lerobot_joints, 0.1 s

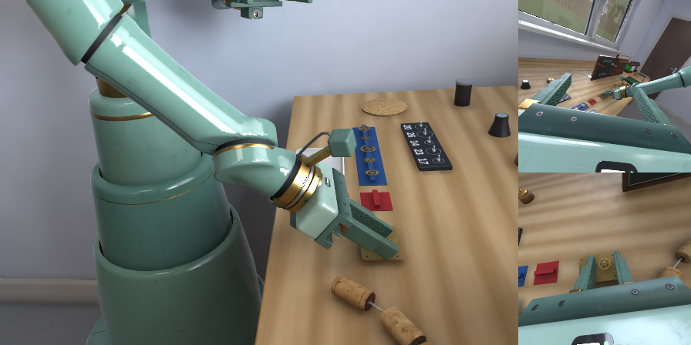R joints -8 21 -16 53 60 12 146, 341 -388 23, 76 -12 -64, -15 -99 1, 31. L joints -22 2 -10 94 120 -67 93, 276 7 264, 41 -91 1, -90 -40 15, 110. Torso joints 511. Camera 178 -866 401, 3 88 -48, 99 -9 -10
{"right_j1.pos": -7.6, "right_j2.pos": 21.2, "right_j3.pos": -15.8, "right_j4.pos": 53.5, "right_j5.pos": 59.7, "right_j6.pos": 12.2, "right_j7.pos": 146.0, "right_grip.pos": 28, "left_j1.pos": -21.7, "left_j2.pos": 2.1, "left_j3.pos": -10.3, "left_j4.pos": 93.7, "left_j5.pos": 120.2, "left_j6.pos": -67.3, "left_j7.pos": 93.0, "left_grip.pos": 100, "t1.pos": 511.4}

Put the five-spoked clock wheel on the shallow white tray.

{"right_j1.pos": -7.6, "right_j2.pos": 20.8, "right_j3.pos": -15.4, "right_j4.pos": 53.5, "right_j5.pos": 59.7, "right_j6.pos": 12.1, "right_j7.pos": 145.6, "right_grip.pos": 28, "left_j1.pos": -21.6, "left_j2.pos": 2.1, "left_j3.pos": -10.3, "left_j4.pos": 93.7, "left_j5.pos": 120.2, "left_j6.pos": -67.3, "left_j7.pos": 93.0, "left_grip.pos": 100, "t1.pos": 511.4}
